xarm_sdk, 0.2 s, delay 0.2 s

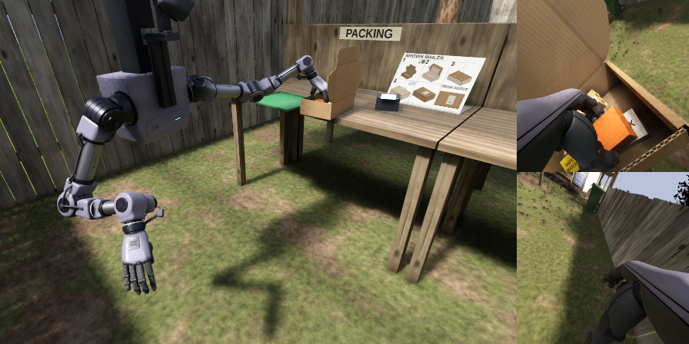R 361 -410 650, 7 0 -100, 74 -67 5, 96, tips 15 -12 123, 26 105 124, 5 106 125, -16 106 122, -40 102 103. L 454 764 903, -5 15 -99, -99 16 7, 50, tips 16 -13 124, 23 -78 125, 5 -78 126, -12 -43 56, -28 -40 51. Base. Camera 976 -760 1332, -46 75 -48, 86 51 -3
right.set_servo_cartesian([360.7, -410.0, 650.1, 177.1, -3.0, 47.6])
right.set_gripper_position(850)
right.move_thumb(15.0, -12.1, 123.1)
right.move_index(25.9, 105.4, 124.4)
right.move_middle(5.0, 106.3, 125.3)
right.move_ring(-16.1, 106.2, 121.7)
right.move_little(-39.7, 102.0, 103.2)
left.set_servo_cartesian([453.6, 764.2, 903.2, 176.0, 8.1, -99.5])
left.set_gripper_position(446)
left.move_thumb(15.5, -12.6, 124.4)
left.move_index(23.3, -77.9, 125.1)
left.move_middle(5.0, -78.0, 125.6)
left.move_ring(-11.8, -43.0, 55.5)
left.move_little(-27.7, -40.1, 50.9)
base.move(0.0, 0.0, 0.0)

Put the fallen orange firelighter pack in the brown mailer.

right.set_servo_cartesian([360.6, -410.1, 649.9, 177.1, -3.0, 47.6])
right.move_thumb(15.0, -12.0, 123.1)
left.set_servo_cartesian([454.2, 764.0, 900.7, 176.0, 8.2, -99.5])
left.set_gripper_position(317)
left.move_thumb(16.3, -30.8, 121.5)
left.move_index(23.3, -68.2, 123.5)
left.move_middle(5.0, -70.2, 124.1)
left.move_ring(-11.6, -42.6, 55.8)
left.move_little(-27.5, -40.1, 50.9)
